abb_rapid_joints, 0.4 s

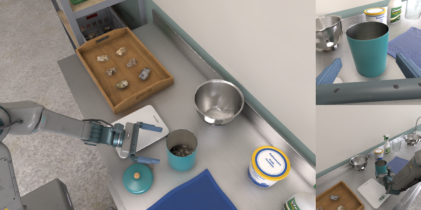R joints -55 26 -26 132 -101 55 -22, 544 77 105, 79 -54 -30, -57 -82 -1, 110. Torso joints 472. Camera 408 -276 872, 23 53 -81, 87 -50 -7
MoveAbsJ [-55.4,25.9,-26.0,132.0,-101.3,54.6,-21.8], vmax, fine, tool0;
g_MoveTo 110.0;
Set_torso [472.1];

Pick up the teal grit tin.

MoveAbsJ [-53.1,27.8,-26.7,130.8,-104.2,53.1,-20.6], vmax, fine, tool0;
